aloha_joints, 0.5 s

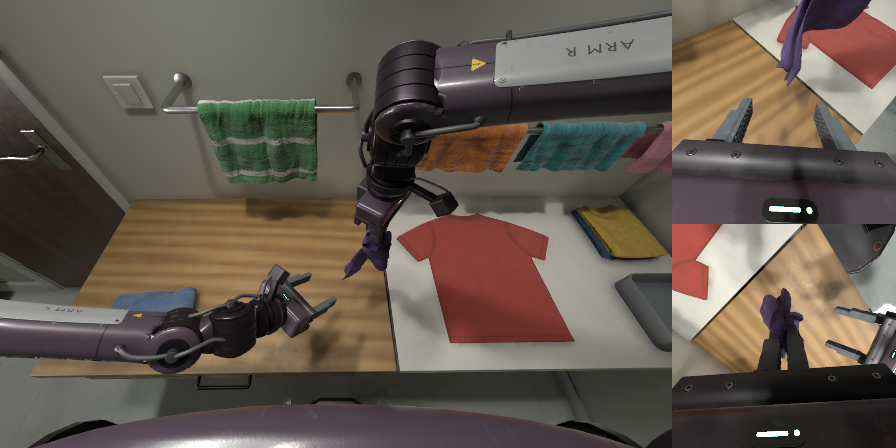R joints 123 25 -114 111 -71 24 119, 429 -78 1138, 0 0 -100, -82 58 0, 6. L joints 68 60 -124 132 18 -33 -121, 384 40 994, 57 -58 -57, -71 -70 1, 70. Torso joints 849. Base. Head 0 52. Camera 131 1 1553, 61 0 -79, 0 -100 0
[1.191, 1.048, -2.163, 2.305, 0.315, -0.573, -2.103, 0.63, 2.140, 0.437, -1.989, 1.938, -1.241, 0.420, 2.076, 0.06, 0.849, 0.000, 0.000, 0.000, 0.002, 0.907]

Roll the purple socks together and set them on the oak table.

[1.228, 0.944, -2.084, 2.253, 0.182, -0.638, -1.955, 0.58, 2.140, 0.437, -1.989, 1.938, -1.241, 0.420, 2.077, 0.06, 0.849, 0.000, 0.000, 0.000, 0.002, 0.905]
